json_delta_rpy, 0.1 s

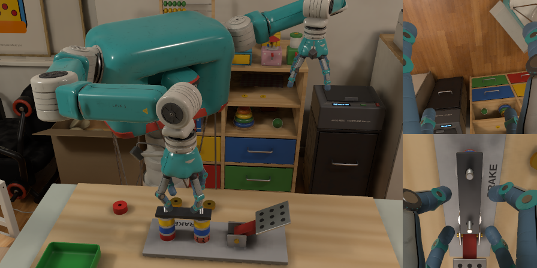R 586 -236 125, 0 0 -100, -14 99 0, 55, tips 0 -34 123, 34 0 123, 0 34 123, -35 0 123. L 353 322 182, 0 0 -100, 0 -100 0, 126, tips 0 73 123, 73 0 123, 0 -73 123, -73 0 123. Camera 1215 -562 684, -75 44 -50, 52 86 -2

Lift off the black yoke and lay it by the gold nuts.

{"right": {"position": {"x": 0.0, "y": 0.9, "z": -8.1}, "grip": 0.33, "thumb": {"thumb_x": 0.0, "thumb_y": 4.1, "thumb_z": -1.0}, "index": {"index_x": -5.0, "index_y": 0.0, "index_z": -2.0}, "middle": {"middle_x": 0.0, "middle_y": -6.0, "middle_z": -2.0}, "ring": {"ring_x": 5.1, "ring_y": 0.0, "ring_z": -2.0}}}
